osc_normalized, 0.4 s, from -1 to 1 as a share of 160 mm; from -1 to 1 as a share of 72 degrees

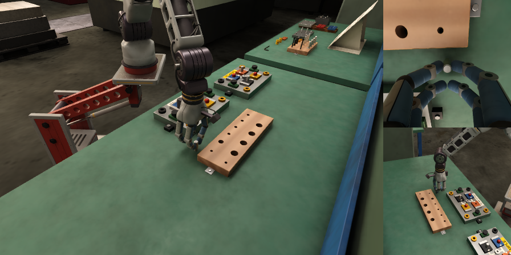R 548 -529 35, 0 1 -100, -59 -80 -1, 10, tips 18 -12 147, 18 13 147, -18 8 145, -18 -9 144. Base. Camera 553 -1070 503, -1 79 -61, 100 3 2

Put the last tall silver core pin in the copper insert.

[0.000, 0.004, 0.046, 0.000, 0.000, 0.000, 1.00, 0.000, 0.081, -0.043, 0.000, -0.112, -0.077, 0.000, -0.102, -0.062, 0.000, 0.103, -0.065, 0.000, 0.000, 0.000]
